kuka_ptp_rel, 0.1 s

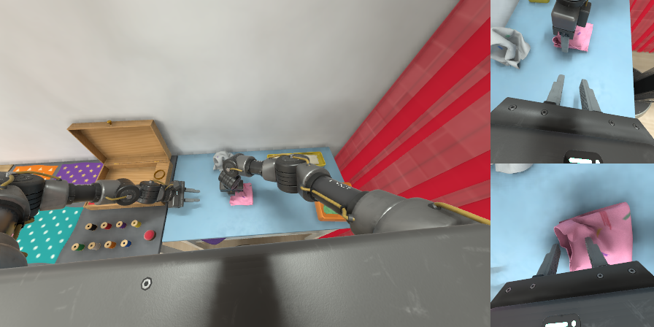R joints 51 -9 -95 46 -56 -35 140, 479 29 21, 16 -1 -99, -7 -100 0, 48. L joints 60 47 -120 93 -2 9 31, 431 198 105, 14 -71 -69, -98 1 -21, 30. Torso joints 916. Base. Head -5 57. Camera 120 -6 838, 54 -5 -84, -9 -100 0

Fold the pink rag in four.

R: PTP_REL {A1 -0.17, A2 0.18, A3 0.01, A4 0.65, A5 -0.11, A6 -0.41, A7 0.38}
